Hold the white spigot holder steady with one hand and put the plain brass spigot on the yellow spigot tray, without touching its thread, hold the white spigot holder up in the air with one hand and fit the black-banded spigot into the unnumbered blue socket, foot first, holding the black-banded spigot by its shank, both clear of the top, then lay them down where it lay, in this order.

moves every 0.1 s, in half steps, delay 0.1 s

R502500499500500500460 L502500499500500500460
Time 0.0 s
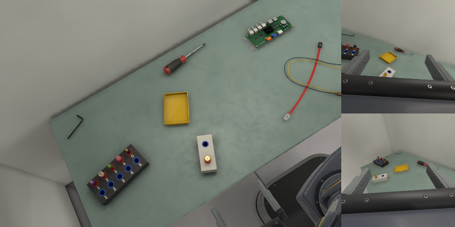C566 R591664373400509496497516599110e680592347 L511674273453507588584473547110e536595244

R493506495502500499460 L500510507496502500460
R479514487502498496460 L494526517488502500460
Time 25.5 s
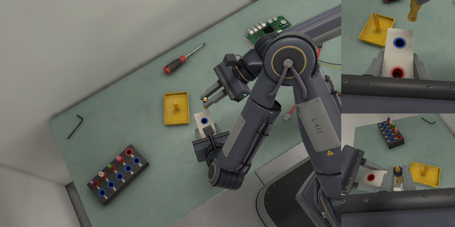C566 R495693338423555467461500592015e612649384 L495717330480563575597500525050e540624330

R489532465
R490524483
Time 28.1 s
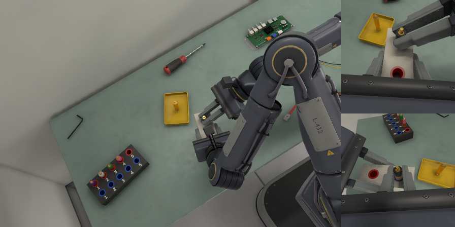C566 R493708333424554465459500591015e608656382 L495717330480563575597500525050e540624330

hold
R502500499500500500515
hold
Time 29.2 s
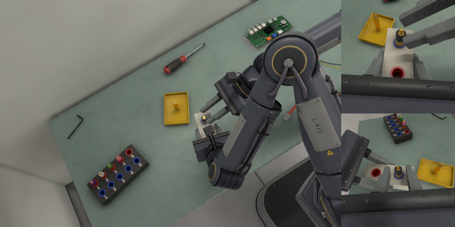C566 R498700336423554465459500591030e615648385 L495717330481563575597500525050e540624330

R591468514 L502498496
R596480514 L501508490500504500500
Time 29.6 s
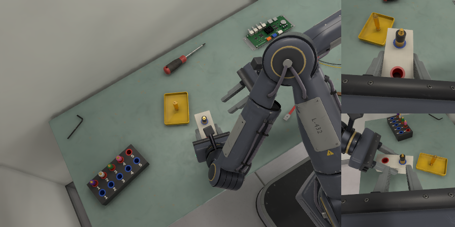C566 R516694339423554466459500591030e631638390 L495718329482563575597500523050e536627330

R541490504 L495552452503516501500e421570491
R521496500 L496562449503518501500e420582489
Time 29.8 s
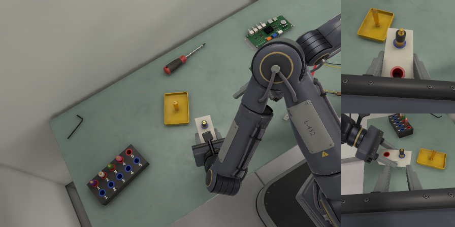C566 R522693340423554466459500591030e635636391 L495723325486563576598500519050e528634329

L497562455500516500500e434578485
R503498498 L498552473e459558489
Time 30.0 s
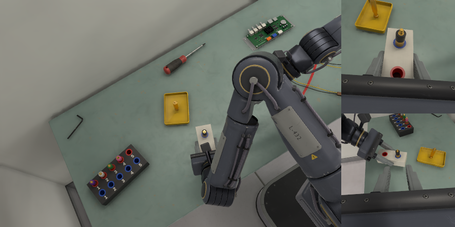C566 R523692340423554465459500591030e636636391 L494730320491563577599500512050e521642327

L501538490
L503522498
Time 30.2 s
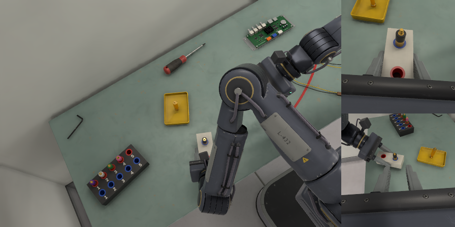C566 R523692340423554465459500591030e636637391 L494736318493563577600500510050e518647326

L502512499500500500522
L502504499
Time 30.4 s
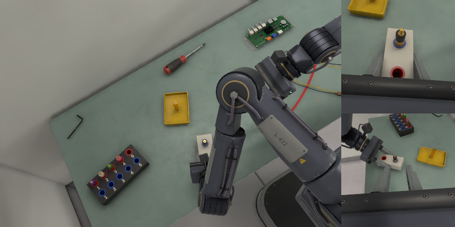C566 R523692340423554465459500591030e636637391 L494738317493563577600500510050e517648326

hold
hold
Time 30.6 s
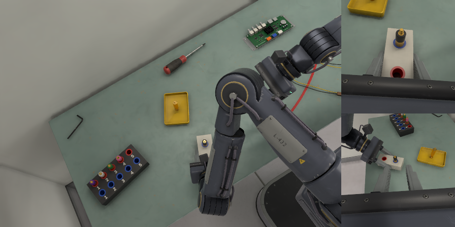C566 R523692340423554465459500591030e636637391 L494738318493563577600500510050e517648326

hold
hold
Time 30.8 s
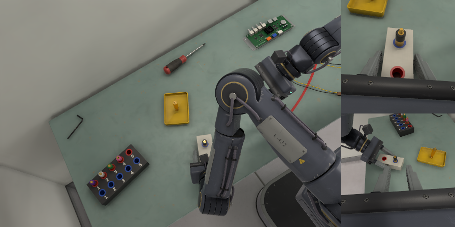C566 R523692340423554465459500591030e636637391 L494738317493563577600500510072e517648326

hold
hold
L502482492
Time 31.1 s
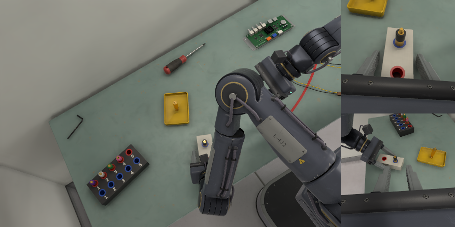C566 R523692340423554465459500591030e636637391 L494738317493563577600500510072e517648326

L504464484
L504444472
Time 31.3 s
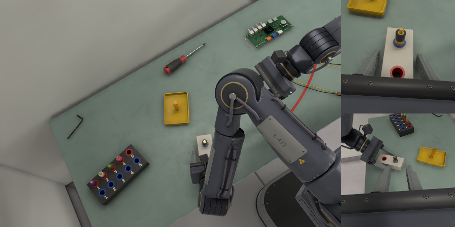C566 R523692340423554465459500591030e636637391 L494736317493563577600499510072e517646325

L507430464e498432469
L506414459e504414459
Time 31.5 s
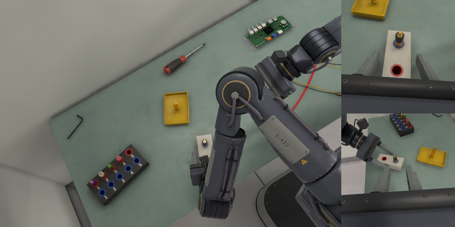C566 R523692340423554465459500591030e636637391 L494730313493563577600500510072e517639322

L506410459e513400446
L506416462e520410451
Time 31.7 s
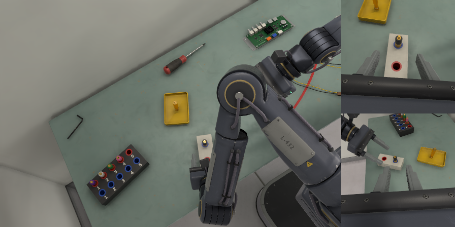C566 R523692340424554465459500591030e636637391 L495721309493563577600500510072e518629317

L505424465e524432465
L505444474e521458485
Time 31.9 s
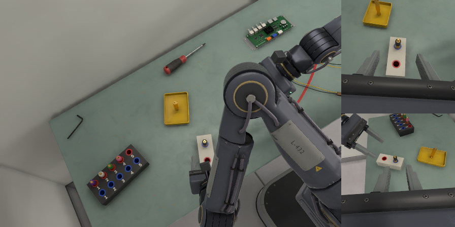C566 R523692340423554465459500591030e636637391 L495712305492563577599500510072e521621313

L504460484
L503480494
